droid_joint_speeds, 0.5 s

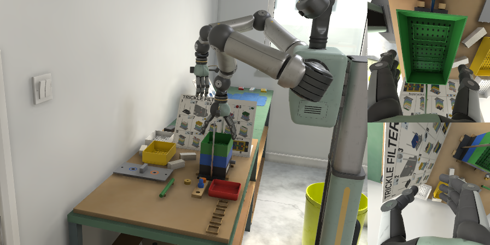R joints 132 38 -139 90 -70 32 17, 574 -341 330, -1 -1 -100, -45 89 0, 44, tips 0 -32 145, 23 30 147, 0 30 147, -23 30 147. L joints 113 -10 -117 97 -57 18 17, 423 -106 201, 0 0 -100, 100 0 0, 126, tips 0 75 145, 23 -73 147, 0 -73 147, -23 -73 147. Torso joints 772. Base. Camera 151 1503 739, 25 -92 -29, -96 -28 4

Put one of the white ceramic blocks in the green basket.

[0.00, 0.00, 0.00, 0.00, 0.00, 0.00, 0.00, 0.65, 0.000, 0.000, 0.000, 0.000, 0.000, 0.000, 0.000, 0.000, 0.000, 0.000, 0.000, 0.000, 0.07, 0.03, -0.09, -0.19, 0.03, 0.15, -0.44, 0.15, 0.000, -0.026, -0.001, 0.000, 0.025, -0.002, 0.000, 0.026, -0.002, 0.000, 0.026, -0.002, 0.000, 0.000, 0.000, 0.000]
